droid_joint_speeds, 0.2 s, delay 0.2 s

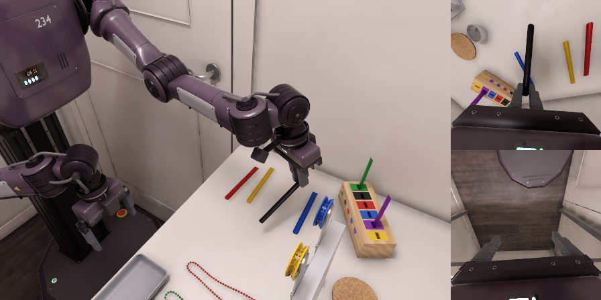R joints -18 12 -26 128 -12 -98 40, 330 -98 -9, 15 0 -99, 0 100 0, 110. L joints 62 -11 -17 38 70 -88 9, 703 158 124, 22 13 -97, -85 51 -13, 12. Torso joints 706. Camera 812 -366 663, -38 65 -66, 87 50 -1

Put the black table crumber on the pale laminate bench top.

[0.00, 0.00, 0.00, 0.00, 0.00, 0.00, 0.00, 0.00, 0.08, -0.05, 0.51, -0.31, -0.25, -0.12, 0.33, 1.00, 0.000]
